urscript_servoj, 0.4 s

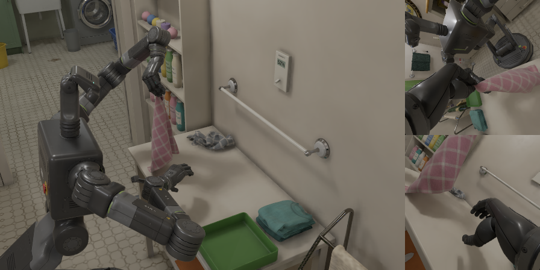R joints 74 49 -94 140 -9 -58 81, 424 -32 832, 47 32 -82, 67 47 57, 61, tips 15 9 124, 21 84 125, 4 84 125, -13 85 122, -28 86 109. L joints 118 38 -65 79 140 -113 -101, 434 156 1141, 26 -35 -90, 93 34 14, 0, tips 12 -51 122, 23 -52 126, 4 -54 127, -13 -47 122, -28 -49 109. Torso joints 183. Base. Camera -72 -1310 1841, 37 78 -50, 90 -44 -2
servoj([1.2876, 0.8614, -1.6449, 2.4452, -0.1501, -1.0168, 1.4069]) # right
rq_move(94) # right
set_thumb([0.015, 0.009, 0.124]) # right
set_index([0.021, 0.084, 0.125]) # right
set_middle([0.004, 0.084, 0.125]) # right
set_ring([-0.013, 0.085, 0.122]) # right
set_little([-0.028, 0.086, 0.109]) # right
servoj([2.0652, 0.6608, -1.1429, 1.3782, 2.4397, -1.9711, -1.7652]) # left
rq_move(255) # left
set_thumb([0.012, -0.051, 0.122]) # left
set_index([0.023, -0.052, 0.126]) # left
set_middle([0.004, -0.054, 0.127]) # left
set_ring([-0.013, -0.047, 0.122]) # left
set_little([-0.028, -0.049, 0.109]) # left
set_torso([0.183])
set_base([0.000, 0.000, 0.0000])

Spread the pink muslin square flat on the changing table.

set_index([0.021, 0.085, 0.125]) # right
set_middle([0.004, 0.085, 0.125]) # right
set_ring([-0.013, 0.084, 0.121]) # right
servoj([2.0722, 0.6026, -1.1645, 1.3844, 2.4302, -1.9383, -1.7833]) # left
set_thumb([0.019, -0.074, 0.109]) # left
set_index([0.019, -0.032, 0.117]) # left
set_middle([0.005, -0.042, 0.121]) # left
